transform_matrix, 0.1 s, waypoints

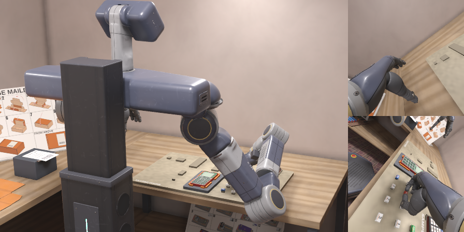R 407 -209 16, 1 4 -100, 6 100 4, 2, tips 18 34 106, 19 57 108, 7 43 71, -10 40 63, -21 40 57. L 467 250 161, 26 0 -97, -97 0 -26, 96, tips 15 12 123, 21 -106 124, 4 -106 125, -13 -107 122, -28 -104 102. Base. Camera -1191 -782 760, 86 44 -28, 45 -89 -2
right matrix: -0.998 0.058 0.005 0.407 0.058 0.997 0.044 -0.209 -0.003 0.044 -0.999 0.016; gripper: 0.002; thumb: 0.018 0.034 0.106; index: 0.019 0.057 0.108; middle: 0.007 0.043 0.071; ring: -0.010 0.040 0.063; little: -0.021 0.040 0.057
left matrix: 0.003 -0.967 0.256 0.467 -1.000 -0.003 0.001 0.250 0.000 -0.256 -0.967 0.161; gripper: 0.096; thumb: 0.015 0.012 0.123; index: 0.021 -0.106 0.124; middle: 0.004 -0.106 0.125; ring: -0.013 -0.107 0.122; little: -0.028 -0.104 0.102
base: 0.000 0.000 0.000

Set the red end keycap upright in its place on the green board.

right matrix: -0.998 0.067 -0.002 0.407 0.067 0.997 0.045 -0.209 0.005 0.045 -0.999 0.016; gripper: 0.000; thumb: 0.018 0.035 0.106; index: 0.019 0.056 0.107; ring: -0.010 0.041 0.062; little: -0.021 0.040 0.056
left matrix: 0.003 -0.967 0.256 0.467 -1.000 -0.003 0.001 0.251 0.000 -0.256 -0.967 0.162
base: 0.001 -0.001 0.000
